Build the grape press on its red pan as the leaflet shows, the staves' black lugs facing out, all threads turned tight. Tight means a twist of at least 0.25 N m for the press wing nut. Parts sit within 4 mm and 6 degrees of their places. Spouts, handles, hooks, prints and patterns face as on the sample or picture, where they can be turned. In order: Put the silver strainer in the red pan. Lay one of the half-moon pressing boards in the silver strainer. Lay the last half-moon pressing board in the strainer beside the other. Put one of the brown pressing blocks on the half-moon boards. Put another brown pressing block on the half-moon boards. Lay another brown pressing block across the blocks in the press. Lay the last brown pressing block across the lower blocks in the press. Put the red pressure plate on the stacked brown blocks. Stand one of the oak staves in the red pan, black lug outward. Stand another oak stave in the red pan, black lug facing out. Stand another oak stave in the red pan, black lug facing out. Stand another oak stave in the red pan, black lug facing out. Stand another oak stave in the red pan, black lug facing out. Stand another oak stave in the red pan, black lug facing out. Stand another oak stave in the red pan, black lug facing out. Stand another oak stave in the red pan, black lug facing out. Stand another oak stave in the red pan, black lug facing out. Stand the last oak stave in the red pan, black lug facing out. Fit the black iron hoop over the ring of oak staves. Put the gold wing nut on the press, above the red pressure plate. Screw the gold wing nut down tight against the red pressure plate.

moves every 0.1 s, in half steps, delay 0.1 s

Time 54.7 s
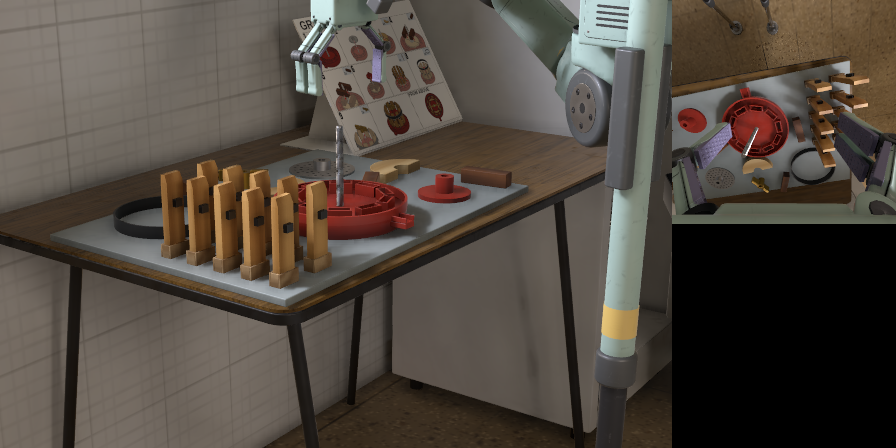C517 R502571646500600500425500433120e563537707

hold
B502503500
B507510500
B511517500
B512518500
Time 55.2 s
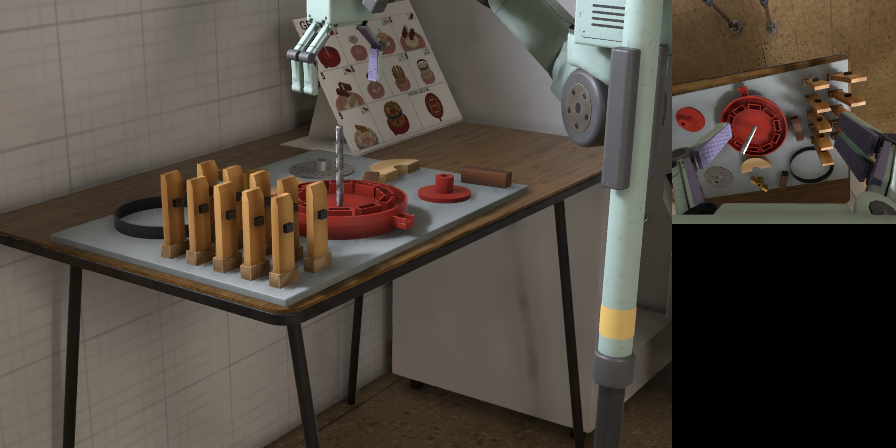C517 R498571645500600500425500433120e559537707

B507512500
hold
hold
hold
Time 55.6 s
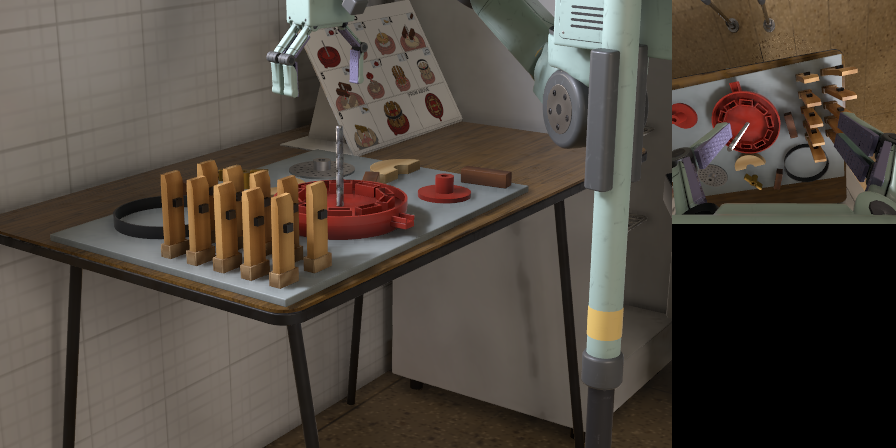C517 R495571644500600500425500433120e555537706

hold
hold
R499506518502504500460
R499514540502508502460
R498524569503514505460
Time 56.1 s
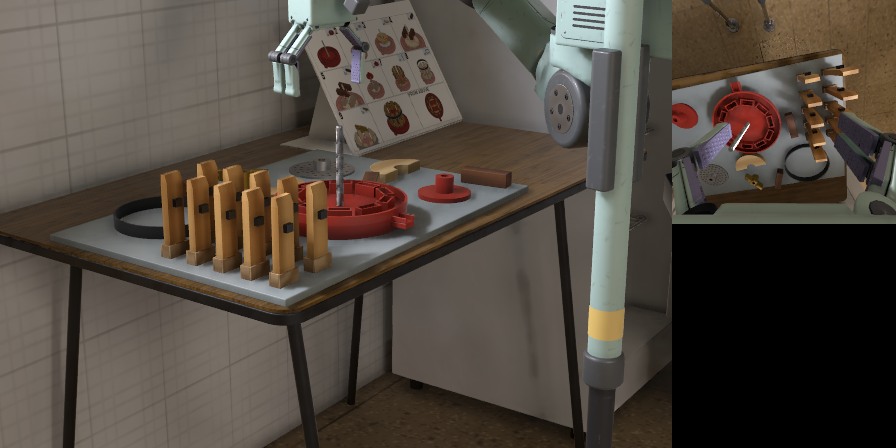C517 R495571646500600501425500434120e556537706

R498532591505520505460
R496536603508522503460
R496536605509520504460
R496536605509522506460
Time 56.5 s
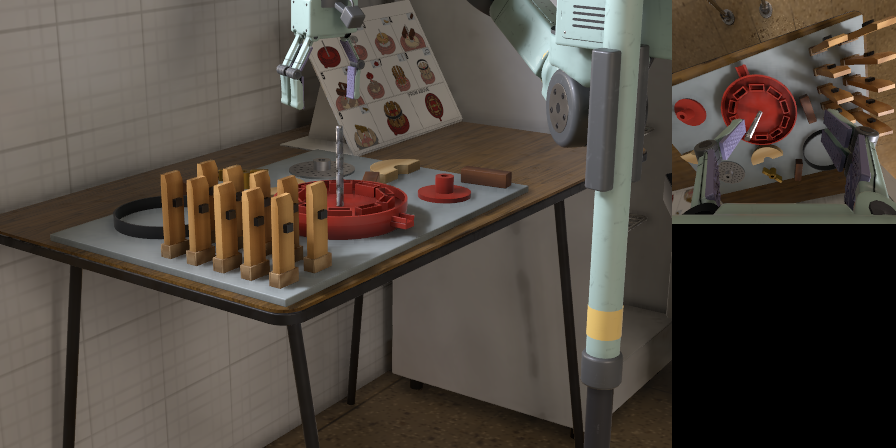C517 R494578663497600504417500444090e566542712

R498536605509522506468
R498536605509522504500
R496536603508522503500
R496536603509522504500
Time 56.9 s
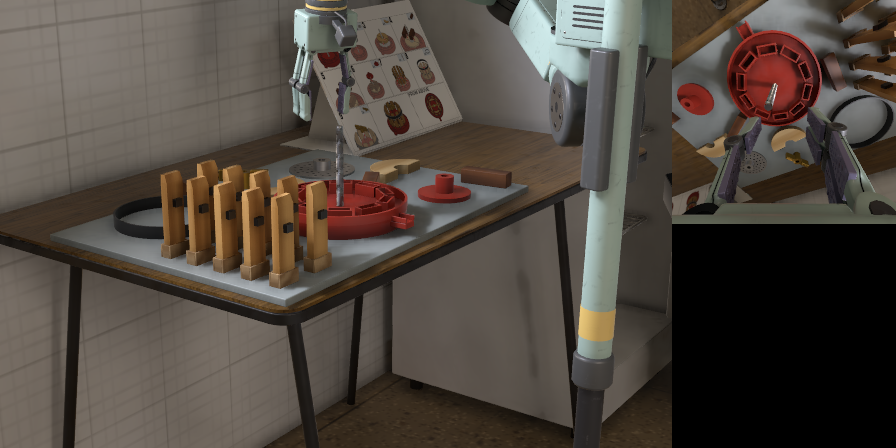C517 R493587689495599511408500460049e578548717

R496536605509522504500
R496536605509522504500
R496536603509520504500
R498536603510520502500
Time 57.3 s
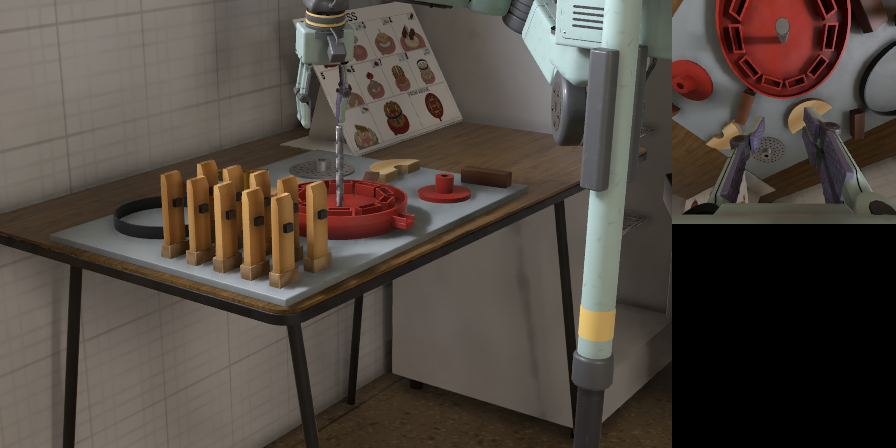C517 R493593708495598517403500474049e582551718

R498536605510522502500
R496534603510522502500
R495536607512522502500
R496538605510522502500
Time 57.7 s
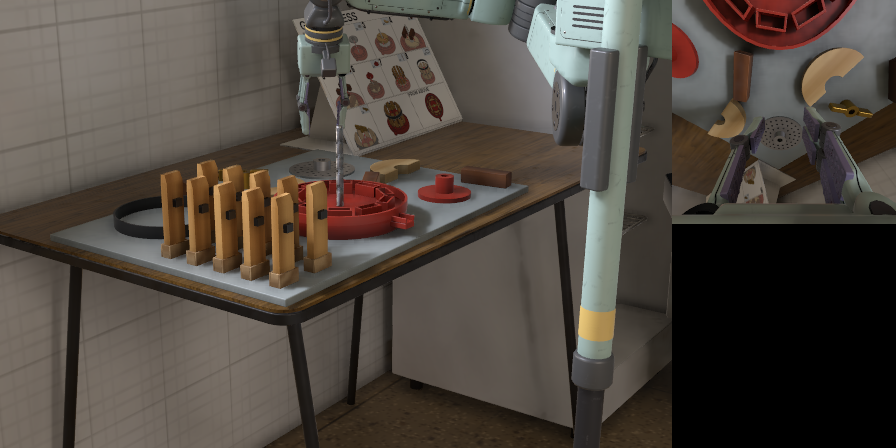C517 R492602733498597524400500491049e583555719

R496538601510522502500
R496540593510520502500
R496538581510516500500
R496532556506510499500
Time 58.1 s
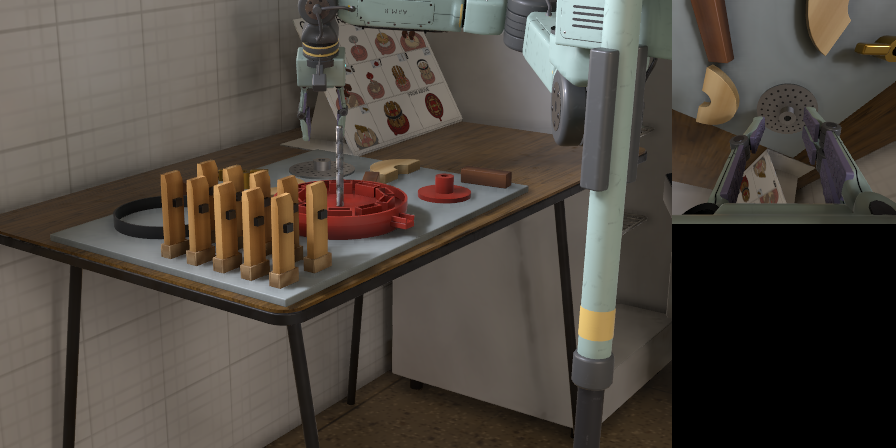C517 R492611754502595530400500507049e579559720

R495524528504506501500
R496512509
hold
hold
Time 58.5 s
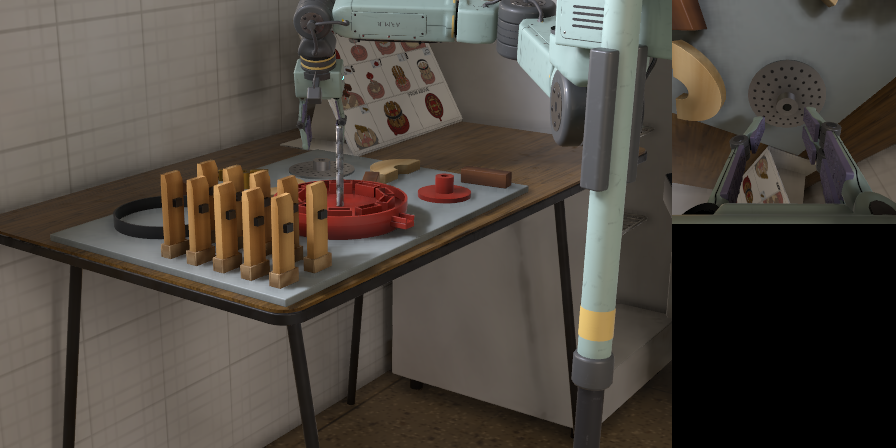C517 R492615760504595532401500511049e578561720

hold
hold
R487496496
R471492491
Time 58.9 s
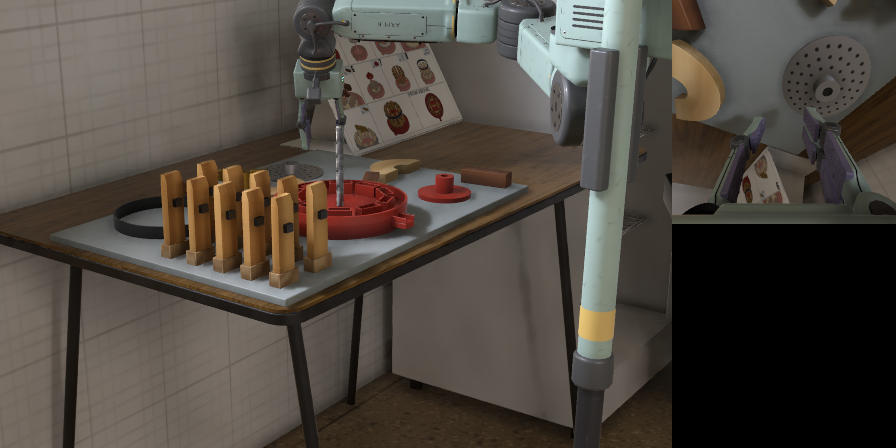C517 R492615760504595532401500511049e577561720

R454490484
R447492480
R458502484
R477512492
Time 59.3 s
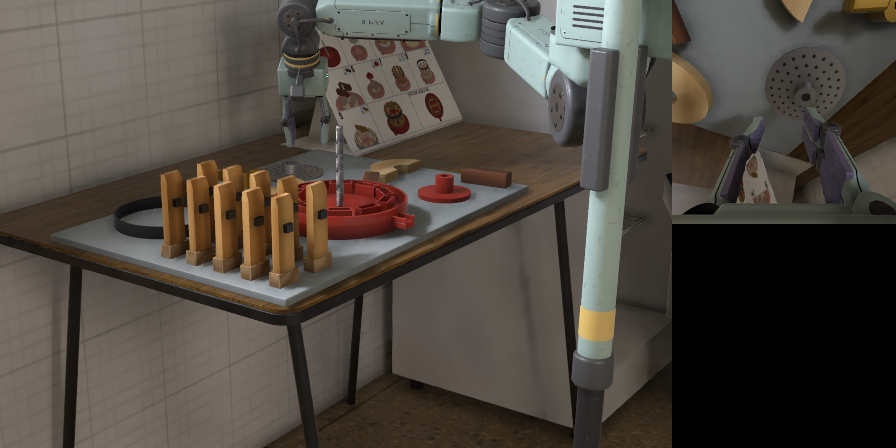C517 R482613756504595532401500511049e567560718

hold
R498504500
hold
R500500500
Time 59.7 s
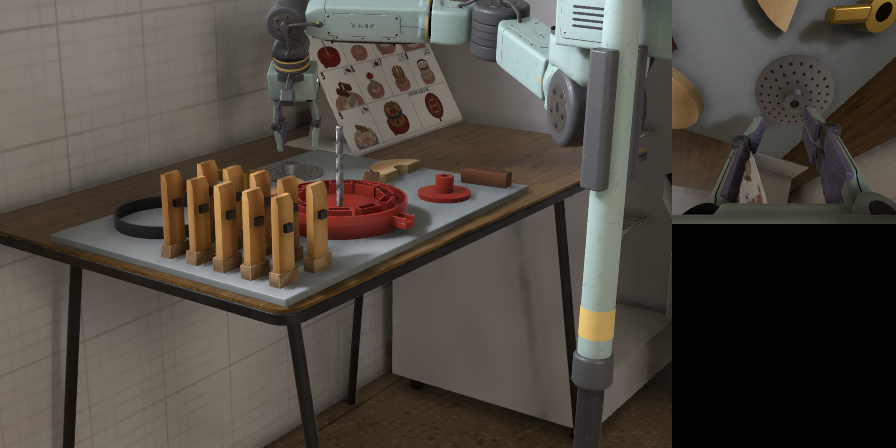C517 R480615756504595532401500511049e567561718

hold
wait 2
R489488496
R477480492
R479494490
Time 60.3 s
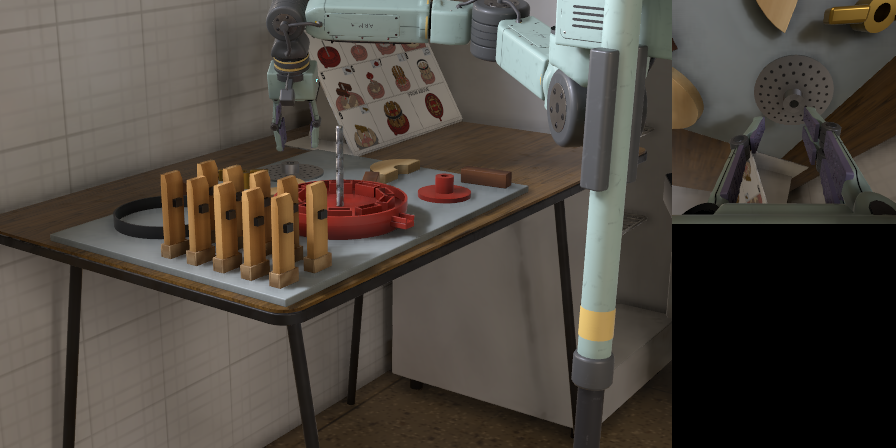C517 R479613756504595532401500511049e564560717

R487514494
R494518499
hold
hold
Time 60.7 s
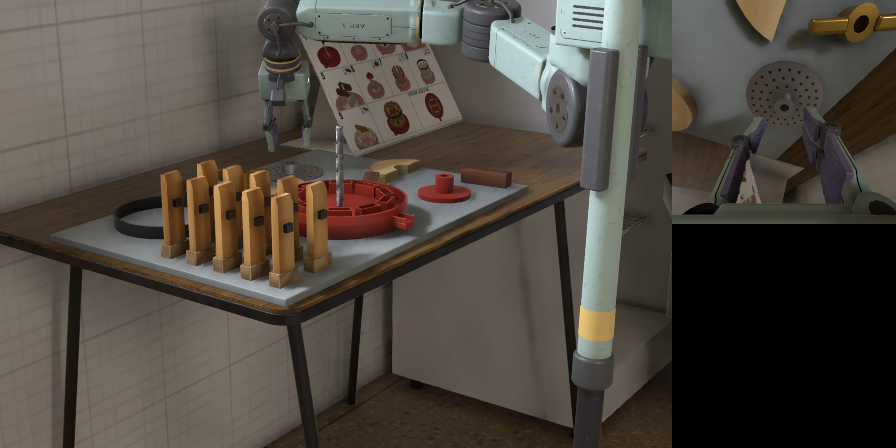C517 R476615755504595532401500511049e563561717

hold
hold
R500510500
R500522500
R502534500
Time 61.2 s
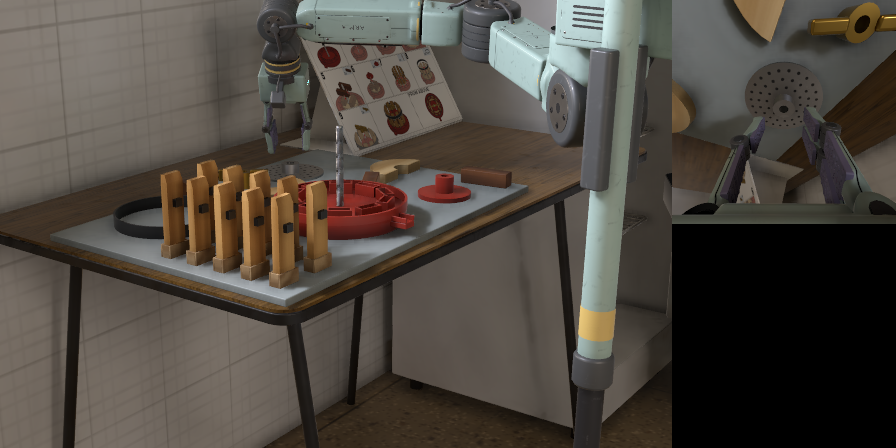C517 R476617754504595532401500511049e563562717

R502538498
R500532498
R498522498500500500473
R500510500
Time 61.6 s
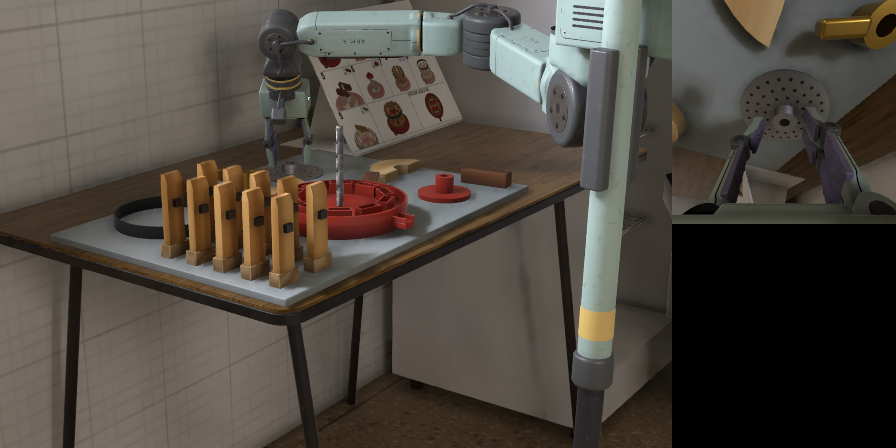C517 R477623754504595532401500511049e563565718

R500504500
hold
hold
hold
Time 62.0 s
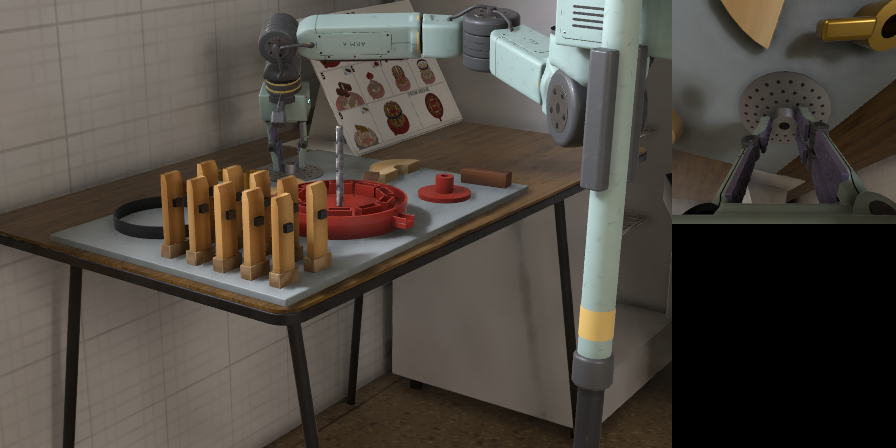C517 R477624754504595532401500511031e563565718

R500484498
R502464490
R509438471500506502500e510474500
R517422452500510500500e514466498
